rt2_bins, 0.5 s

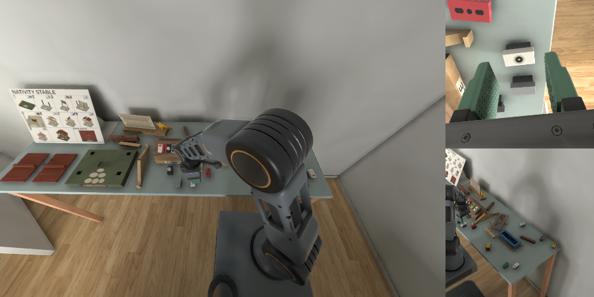R 311 309 101, 0 -1 -100, -98 -19 1, 49. Base. Head 4 52. Camera 14 172 690, 61 4 -79, 7 -100 0

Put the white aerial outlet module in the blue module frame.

0 123 138 115 129 128 123 121 128 128 128 128 128
